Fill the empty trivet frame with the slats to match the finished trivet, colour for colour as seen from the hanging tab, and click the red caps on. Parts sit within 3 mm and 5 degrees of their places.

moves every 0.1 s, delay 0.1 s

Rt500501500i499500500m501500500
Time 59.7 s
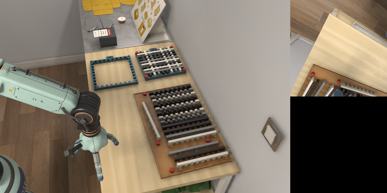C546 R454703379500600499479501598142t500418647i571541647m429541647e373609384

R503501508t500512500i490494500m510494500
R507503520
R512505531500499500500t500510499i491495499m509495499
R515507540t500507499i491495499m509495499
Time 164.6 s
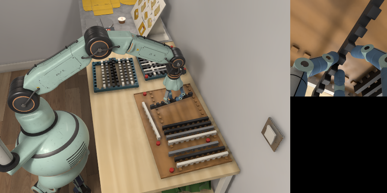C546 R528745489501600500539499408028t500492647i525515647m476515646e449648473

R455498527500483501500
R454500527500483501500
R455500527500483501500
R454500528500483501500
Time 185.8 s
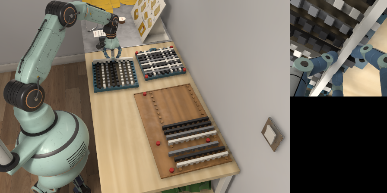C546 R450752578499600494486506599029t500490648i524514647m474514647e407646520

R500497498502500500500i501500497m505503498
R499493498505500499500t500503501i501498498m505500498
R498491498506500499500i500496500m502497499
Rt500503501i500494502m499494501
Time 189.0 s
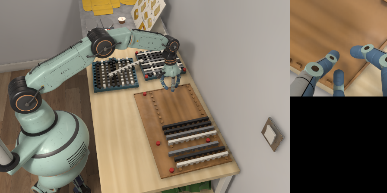C546 R533750510511597480482521596027t500493652i525514646m475515647e450663490

hold
R500501500
hold
hold
hold
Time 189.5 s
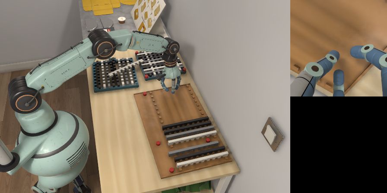C546 R534753510511597480482522596027t500493652i525514646m475515647e451664490

R498490501500501499500t500489497i498499500m502498499
R496482503500504499500t500475495i504503500m496502500
R492485506501509499500t500476495i505503500
R489494509503514498500
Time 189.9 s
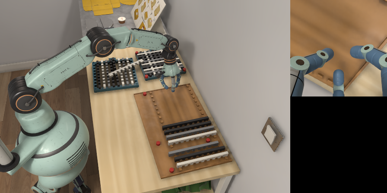C546 R532747511511597480489521597044t500473648i527516646m473515647e449661490

R487497511503517498500
R485497511503518498500
R485498511503518498500t500499500
R485497511503518497500
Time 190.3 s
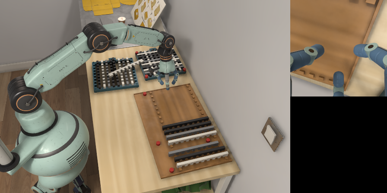C546 R526747516510598482512517598051t500467647i529517646m472516647e446657492

R485497511503518498500
R485497512503518498500
R485499511503518498500
R485499512503518498500
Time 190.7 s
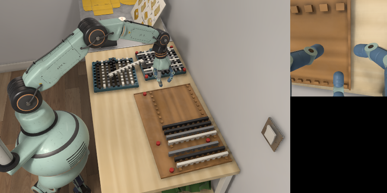C546 R520745521509598484539512591051t500467647i529517646m471516647e442653494

R485499511503518499500
R485500511502518499500
R486499511502518498500
R485500511503518498500
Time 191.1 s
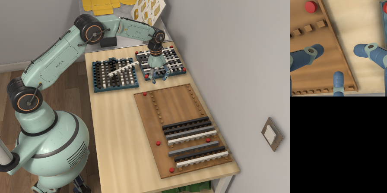C546 R514745526508599485562507578051t500467647i529517646m471516647e439650496

R485500511503519499500
R485500511502519499500
R485500512502518499500
R485500512502518499500
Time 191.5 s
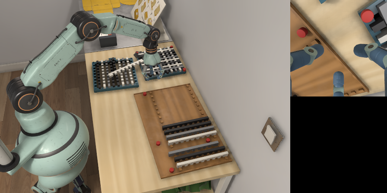C546 R507745531507599487582502558051t500467647i529517646m471516647e436648498

R485500511502518499500
R485500511503518499500
R485500511503518499500
R485500511502519499500
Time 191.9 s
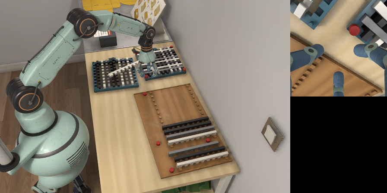C546 R501745536505599489594499533051t500467647i529517646m471516647e432645500

R485500511501518499500
R485500512502518499500
R486499511502519499500
R486500511502518499500
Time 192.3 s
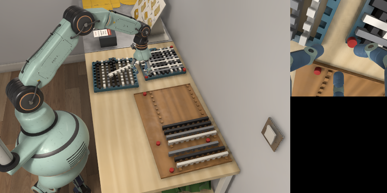C546 R494745542504599491600496502051t500467647i529517646m471516647e428643503

R485500511502518500500
R485500511502519500500
R485500511501519500500
R485500512501518500500
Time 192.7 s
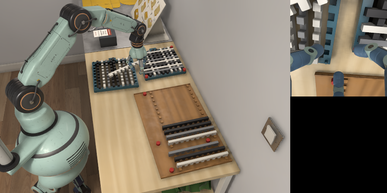C546 R488745546503600492597496478051t500467647i529517646m471516647e426642504

R485500512502518499500
R485500511502518499500
R485500511501519500500
R485500511501519500500
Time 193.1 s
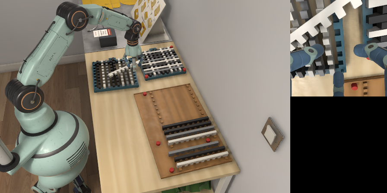C546 R481745551502600494588496452051t500467647i529517646m471516647e422641506

R485500512501518500500
R485500511502518500500
R486500510502517500500
R488500509501515501500
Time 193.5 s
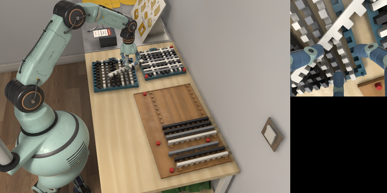C546 R475745557500600496571497429051t500467647i529517646m471516647e419640508

R491503507500511501500
R494506505500508500500
R497505502500504500500
hold
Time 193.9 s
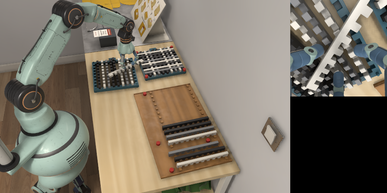C546 R471747559500600497559497419051t500467647i529517646m471516647e418640509

hold
hold
Rt500505500i505503500m494503500
hold
hold
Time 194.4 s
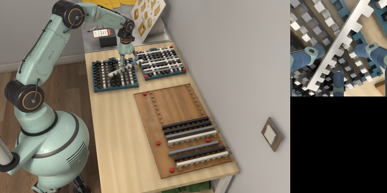C546 R471747559499600497559498419053t500469647i531518646m469518647e418641509

hold
hold
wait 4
R499508500502500501500
R499516500503501501500
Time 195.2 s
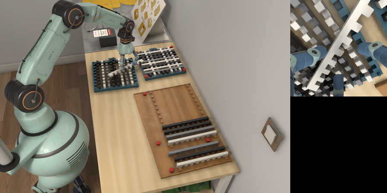C546 R471747560499600497559498419056t500472647i534520646m466519647e418641509

R500517500502501501500
R500512500
hold
hold
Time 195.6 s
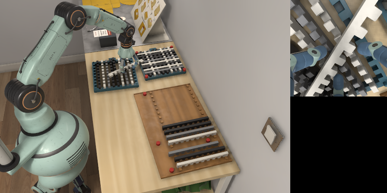C546 R471753559498600499558501419056t500472647i534520646m466519647e419643510

R500500500
hold
Rt500509500i491494500m508496500
Rm510495500
Ri492495500
Rt500504500i495498500
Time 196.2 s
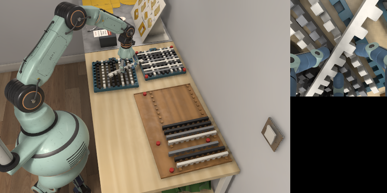C546 R471754559498600499558501419041t500478647i528516647m472516647e419643510

Rt500505499i494497500m505496499
Rt500507497i493495499m506494498
Rt500509496i494494499m507493498
Rt500510495i495493498m506492497
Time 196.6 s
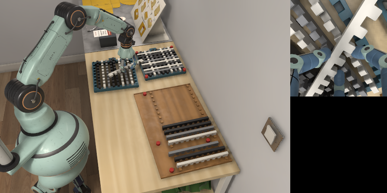C546 R471753559498600499558501419036t500479648i524515647m475516647e419643510

Rt500511494i497493497m505491496
Rt500512493i499492496m504491496
hold
hold
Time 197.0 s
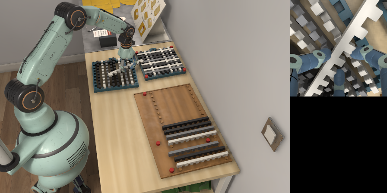C546 R471754559498600499558501419034t500479646i523515646m477514646e419643510

hold
R501490499
R505482496
R517483487500503500500
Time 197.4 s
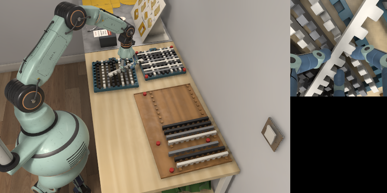C546 R471751559498600499558501419034t500479646i523514645m477514646e419641509

R530489479500505500500
R538493473500507499500
R542496469500508499500
R543497468499508499500
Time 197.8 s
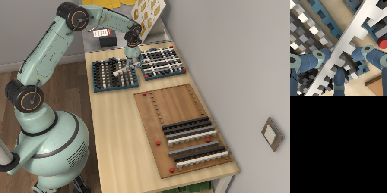C546 R482746551498600500553501415034t500479646i523514645m477514646e424641505

R543499468499507499500
R543500469500507499500
R543500469500508499500
R543500468500508499500
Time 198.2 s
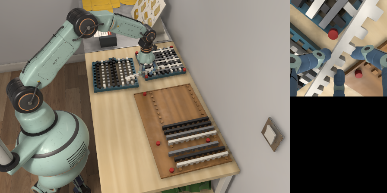C546 R501746537499600499543500410034t500479646i523514645m477514646e434645497

R543501468500507499500
R543503469500507499500
R542506469500507499500
R538510472500507499500
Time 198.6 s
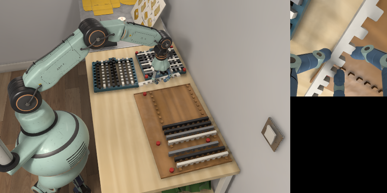C546 R522747520500600500531500405034t500479646i523514645m477514646e448656488

R533513476500506499500
R521518485
R509520494
R502513499500501499500
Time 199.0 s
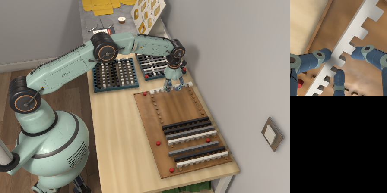C546 R533752512500600500524500403034t500479646i523514645m477514646e454666484

hold
hold
hold
R499503500501500501500
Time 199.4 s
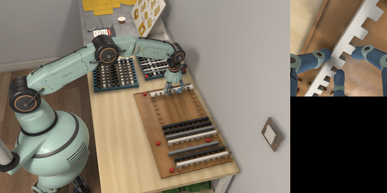C546 R533755512501600500523500403034t500479646i523514645m477514646e454667484

R499507499502500502500
R500508499
R500507500501500501500
R499505501
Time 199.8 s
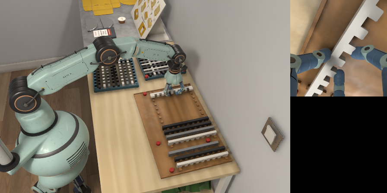C546 R533757511499600501523502403034t500479646i523514645m477514646e455669484

R500504500
R500502500
hold
hold
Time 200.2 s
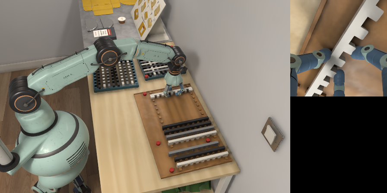C546 R533759511498600502523502403034t500479646i523514645m477514645e456670484

Rt500495500i509505500m491505500
Rt500492500i514508500m487508500
Rt500490500i514508500m486508500
Rt500495500i515509500m485508500
Rt500500501i508504500m491505500
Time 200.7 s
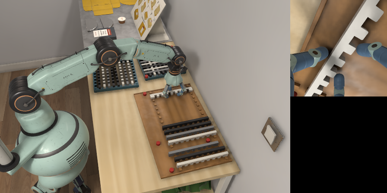C546 R533759511498600502523502403056t500472646i534521645m467520646e456670484

Rt500503501i503501501m496502501
Rm500499501
Rt500502500
hold
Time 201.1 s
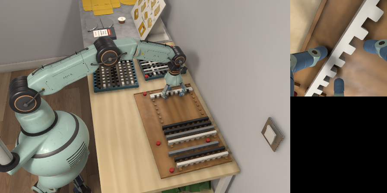C546 R533759511498600502523502403065t500473647i541524646m459524647e456670484

hold
R499492502499500500500
R498485505499500499500
R497487509499500498500
R497494511498500498500
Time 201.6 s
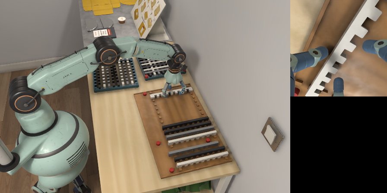C546 R533756512499600501523501403065t500474647i541524646m459523647e455668484

R499502507
R500508502
R500508499
R500505497
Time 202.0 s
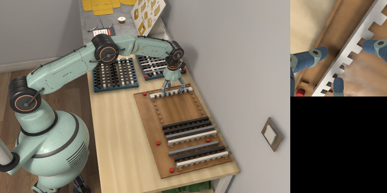C546 R532756515501600499523499403065t500474647i541524646m459523647e454668486

R501504496i500499501
R501504496
R502503496
R502502495
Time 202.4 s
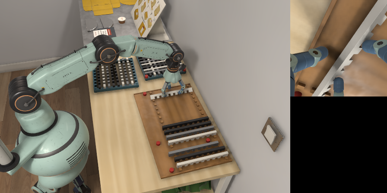C546 R532758514501600499523499403064t500474647i540523647m460523647e454669486

R502501495
R501501495
R501502496
R501502497
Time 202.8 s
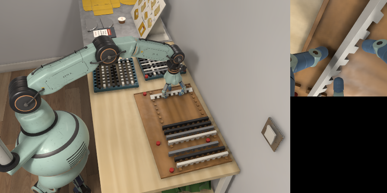C546 R533759512501600499523499403064t500474647i541523647m460523647e455669485

hold
hold
hold
Rt500513501i485492499m514492500
hold
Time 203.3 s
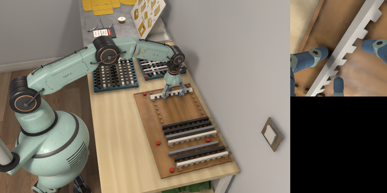C546 R533759511501600499523499403064t500474647i541523647m460523647e455669484

Rt500515500i486492500m514492500
Rt500516498i492495500
Rt500509499i497498500
Rt500506498i497498499m503498499
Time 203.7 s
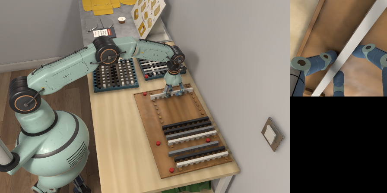C546 R533759511501600499523499403031t500490648i526515647m474515647e455669484

Rt500506496i497496498m503496499
Rt500506494i496494497m504494498
Rt500506494i496493497m505493498
Rt500506494i496492497m505491497
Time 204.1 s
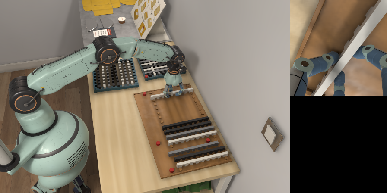C546 R533759511501600499523499403029t500492646i524515646m475516647e455669484

Ri497491498m505491497
hold
Rt500494500i507505500m492505500
Rt500489500i511508500m487508500
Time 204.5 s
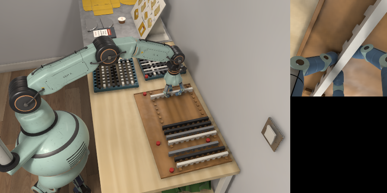C546 R533759511501600499523499403028t500490645i524513646m476513646e455669484

Rt500487499i510508499m488509500
Rt500494501i507505500m493505500
Rt500502501i500500501m501500500
Ri497498501m504497500
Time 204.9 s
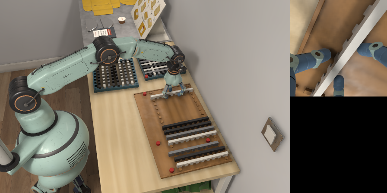C546 R533759511501600499523499403054t500478645i534521645m464521646e455669484

Rt500504501i497497501m505497500
Ri498498500
hold
hold
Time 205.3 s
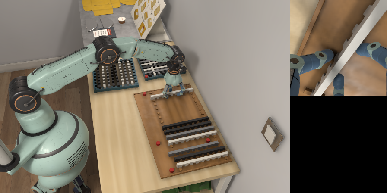C546 R533759511501600499523499403044t500483646i532518646m469518646e455669484

hold
R500492499
R500483499
R500481499
R500484500
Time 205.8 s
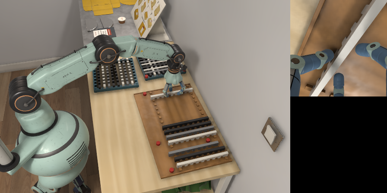C546 R533756511501600499523499403044t500483646i532518646m469518646e454667484

R500491500
hold
hold
hold
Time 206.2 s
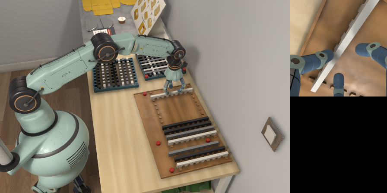C546 R533751511501600499523499403044t500483646i532518646m469518646e454665484

R496492504500497500500
R490484510500494500500
R479484519500490499500
R471490527500486499500
